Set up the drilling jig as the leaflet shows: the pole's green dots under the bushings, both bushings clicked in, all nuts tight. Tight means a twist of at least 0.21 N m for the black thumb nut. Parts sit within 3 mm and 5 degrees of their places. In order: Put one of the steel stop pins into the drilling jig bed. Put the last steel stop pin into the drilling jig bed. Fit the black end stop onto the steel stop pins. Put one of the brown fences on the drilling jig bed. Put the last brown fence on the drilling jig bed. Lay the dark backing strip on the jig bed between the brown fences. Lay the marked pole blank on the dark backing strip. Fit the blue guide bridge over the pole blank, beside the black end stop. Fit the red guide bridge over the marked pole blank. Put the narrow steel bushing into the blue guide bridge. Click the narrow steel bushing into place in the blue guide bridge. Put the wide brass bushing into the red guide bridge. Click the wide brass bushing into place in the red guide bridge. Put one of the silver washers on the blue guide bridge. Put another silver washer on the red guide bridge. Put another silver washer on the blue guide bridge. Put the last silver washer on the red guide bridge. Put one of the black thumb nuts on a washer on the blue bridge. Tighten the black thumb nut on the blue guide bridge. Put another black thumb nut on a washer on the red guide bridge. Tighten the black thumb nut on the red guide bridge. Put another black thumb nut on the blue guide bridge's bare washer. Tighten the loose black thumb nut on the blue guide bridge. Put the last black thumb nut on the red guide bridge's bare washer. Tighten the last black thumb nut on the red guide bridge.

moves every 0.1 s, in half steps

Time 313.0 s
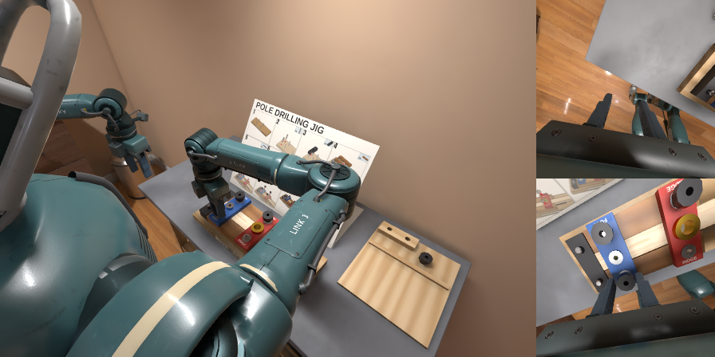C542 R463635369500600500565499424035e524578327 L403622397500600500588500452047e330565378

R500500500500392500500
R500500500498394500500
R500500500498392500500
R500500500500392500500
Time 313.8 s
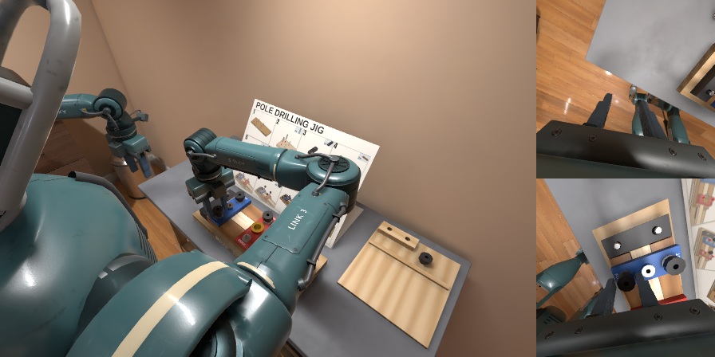C542 R463635369501600499579500561035e524574328 L403622397500600500588500452047e330565378

R500500500500480500500
hold
R502500500500500500500
hold
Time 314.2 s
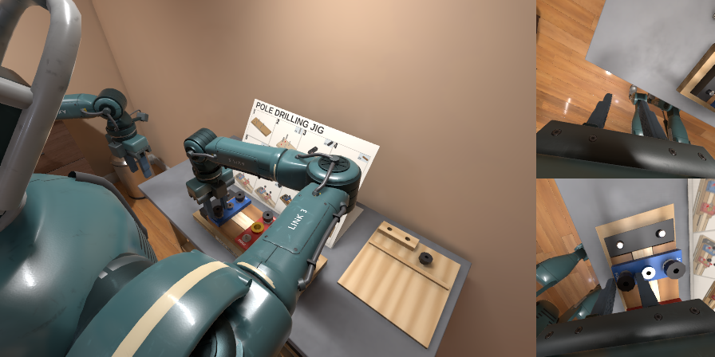C542 R463635369501600499573500568035e524574328 L403622397500600500588500452047e330565378

R500500500500500500465
hold
hold
hold
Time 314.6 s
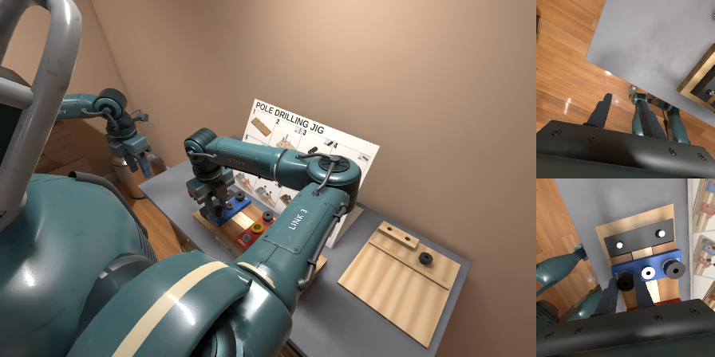C542 R463635369501600499573500568027e524574328 L403622397500600500588500452047e330565378

R500500500500508500500
R500500500500546500500
R500500500500586500500
R498500500502604500500
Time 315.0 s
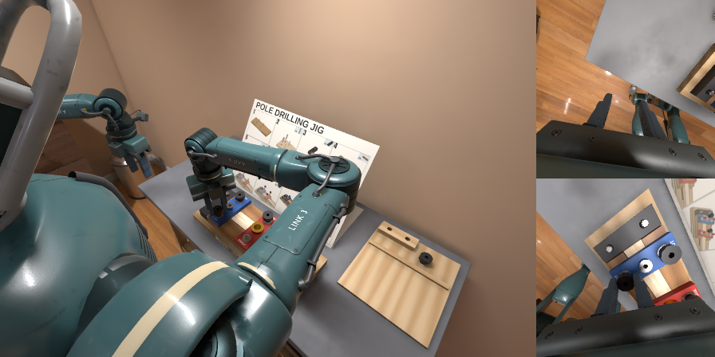C542 R463635369501600499595500530027e524575328 L403622397500600500588500452047e330565378

R498500500502608500500
R498500500502608500500
R498500500502608498500e500514498
R498500500502606498500
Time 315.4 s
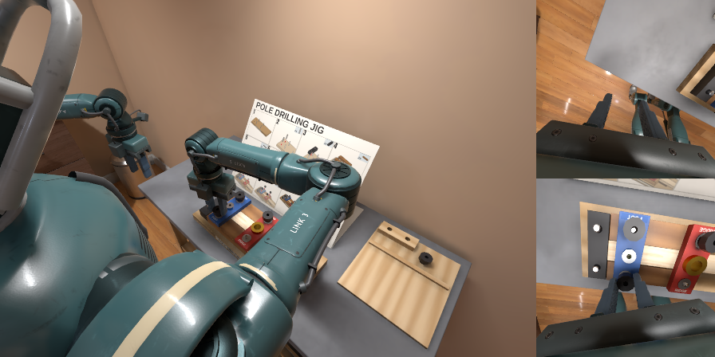C542 R463635369500600499587499450027e524577327 L403622397500600500588500452047e330565378

R498500500500606498500
R498500500500608500500
R498500500502608498500
R498500500500606498500
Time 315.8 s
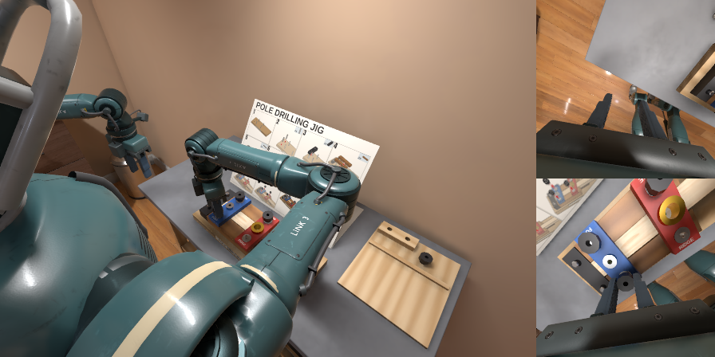C542 R463636369500600499532499405027e524579327 L403622397500600500588500452047e330565378

R498500500500606500500
R498500502502608500500
R498500502502608498500
R498500502500608498500
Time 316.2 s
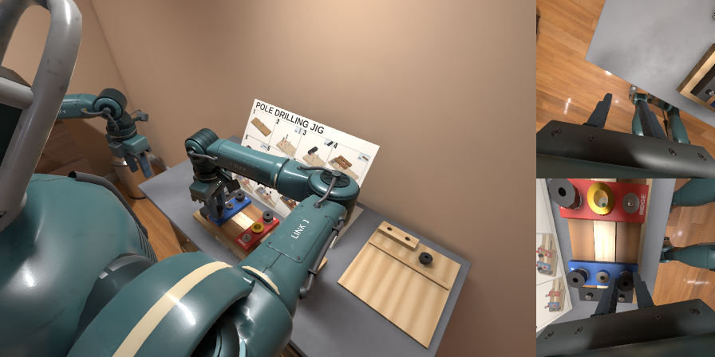C542 R463636369500600499444499417027e524581327 L403622397500600500588500452047e330565378

R498500502502606500500
R498500502502608498500
R498498502502608498500
R498498502502608498500
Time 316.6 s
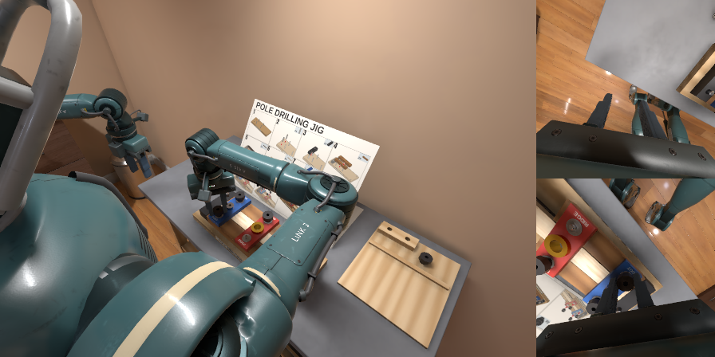C542 R463636369500600499403500475027e523584326 L403622397500600500588500452047e330565378

R498498502502608498500
R498498502502606498500
R498498502502608498500
R498498502502608498500
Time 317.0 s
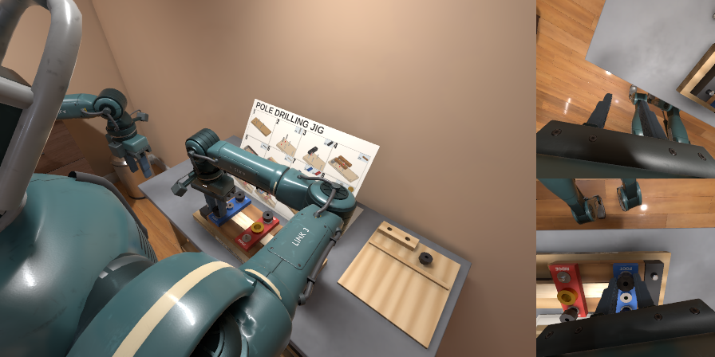C542 R463636369500600499422500562027e523587326 L403622397500600500588500452047e330565378

R498498502500606498500
R498498502500606498500
R498498502500608498500e490524499
R498498502500608498500
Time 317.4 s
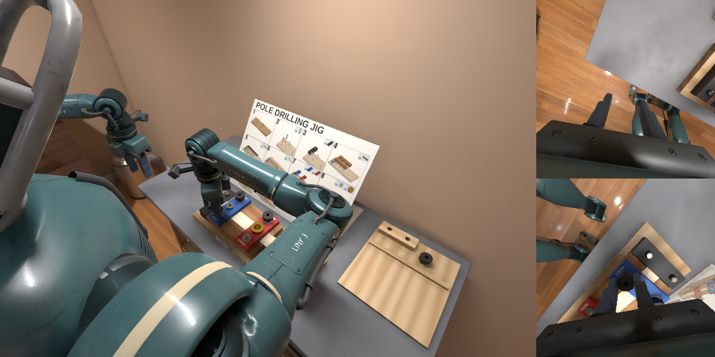C542 R463636369500600499492501600027e522592325 L403622397500600500588500452047e330565378

R497498504502600500500
R498498502500562500500
hold
hold
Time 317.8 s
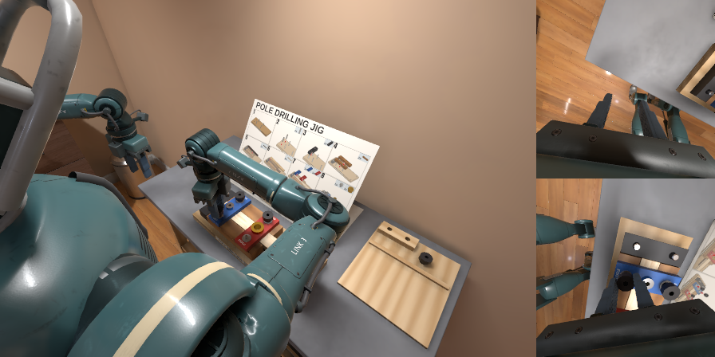C542 R463636369500600499530501595027e521594325 L403622397500600500588500452047e330565378

R498498502500500500500
hold
R498498502500500500510
R498498502500498500508
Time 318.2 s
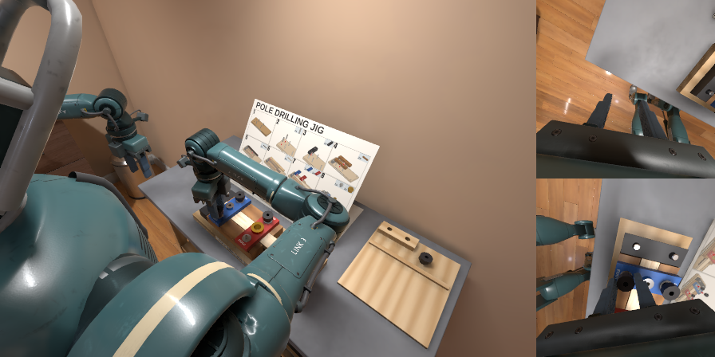C542 R463636369500600499530501595034e521594325 L403622397500600500588500452047e330565378

R500498502
hold
R500500500500492500500
R500500500500454500500
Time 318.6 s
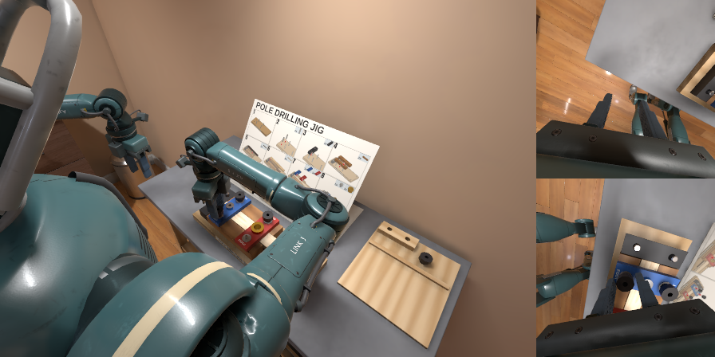C542 R463636369500600499523501597035e521594325 L403622397500600500588500452047e330565378

R500500500500414500500
R500500500500396500500
R500500500500394500500
R500502498500392500500
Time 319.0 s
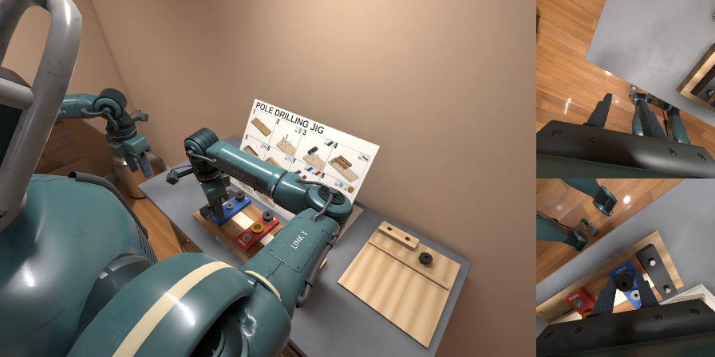C542 R463636369500600499457501590035e522590326 L403622397500600500588500452047e330565378

R502500500500392500500
R502500500500392500500
R500500500500394500500
R500500500498394500500
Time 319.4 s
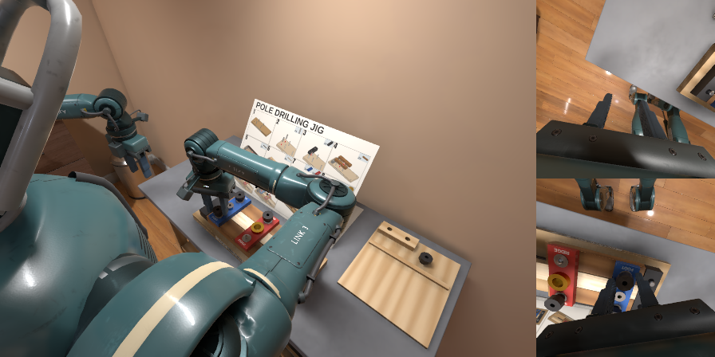C542 R463636369501600500402501519035e523586326 L403622397500600500588500452047e330565378

R500500500498392500500
R500500498500392500500
R500500500500392502500
R500500500498394502500
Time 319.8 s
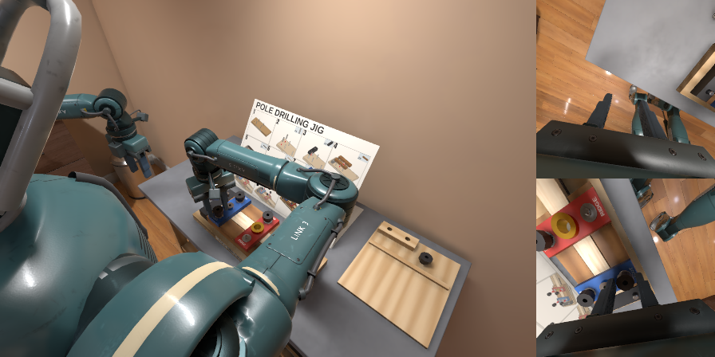C542 R463636369500600499419500441035e523583327 L403622397500600500588500452047e330565378

R500500500498394500500
R500500500500392500500
R500500500500392502500
R500500500500392502500
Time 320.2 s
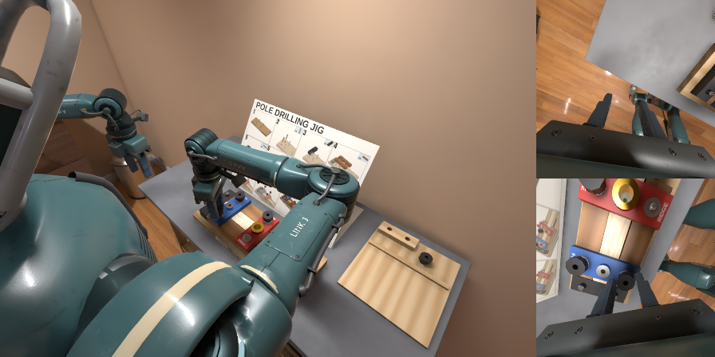C542 R463636369500600499489499401035e524580327 L403622397500600500588500452047e330565378

R500500500500392500500
R500500500500394500500
R500500500498394500500
R500500500498394500500
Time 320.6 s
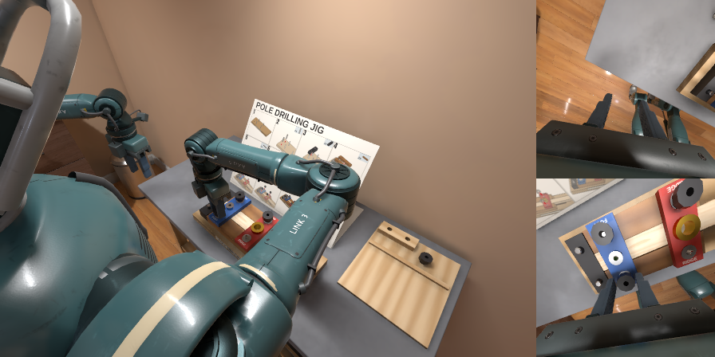C542 R463636369501600499565499424035e524578327 L403622397500600500588500452047e330565378

R500500500500392502500
R500500500500392502500
R500500500500394500500
R500500500500394500500
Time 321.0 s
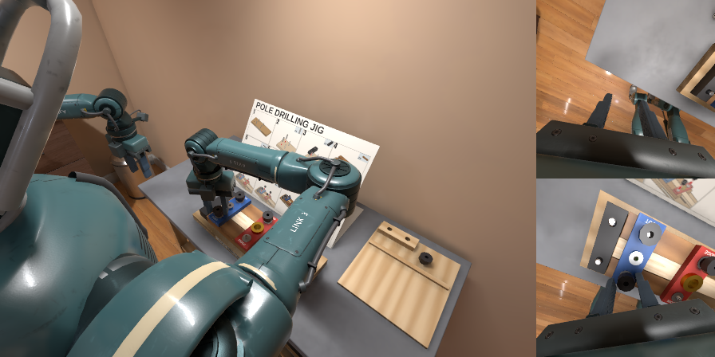C542 R463636369500600500599500486035e524576327 L403622397500600500588500452047e330565378

R500500498498392500500
R500500500498392500500
R500500500500402500500
R500500500500440500500
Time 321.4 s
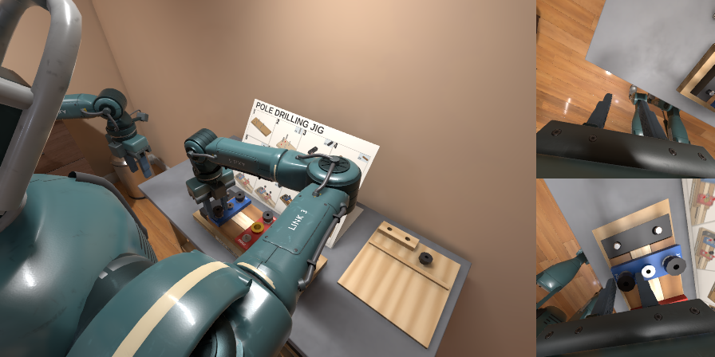C542 R463636369500600499576500565035e524575328 L403622397500600500588500452047e330565378

R500500500500480500500
R500500500500496500500
hold
hold
R500500500500500500465
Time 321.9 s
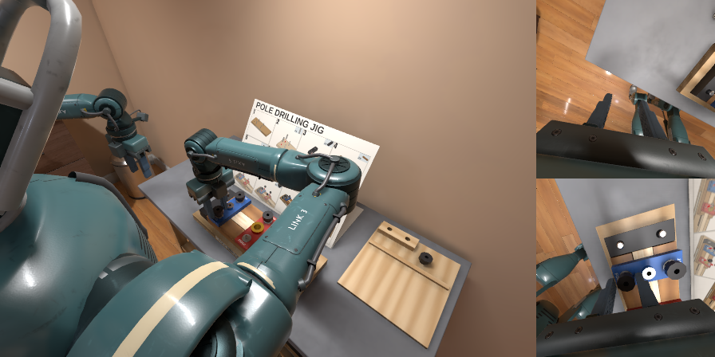C542 R463636369500600499573500569035e524574328 L403622397500600500588500452047e330565378

hold
hold
hold
R500500500500508500500
